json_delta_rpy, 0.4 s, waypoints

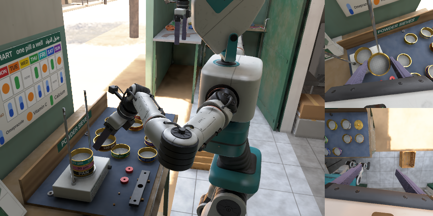R 373 -414 1279, 0 0 -100, 0 -100 0, 128. L 444 309 1036, 57 -5 -82, -7 -100 1, 81. Base. Camera -41 1078 1596, 29 -86 -43, -94 -33 3

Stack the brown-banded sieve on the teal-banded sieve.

{"right": {"position": {"x": 0.2, "y": -0.1, "z": 0.1}, "rotation": {"roll": -0.1, "pitch": 0.0, "yaw": 0.0}}, "left": {"position": {"x": 17.5, "y": 53.0, "z": 2.0}, "rotation": {"roll": 0.4, "pitch": -0.2, "yaw": 10.2}, "grip": 0.56}, "base": {"forward": -0.1, "left": 0.0, "turn_left": 0.0}}
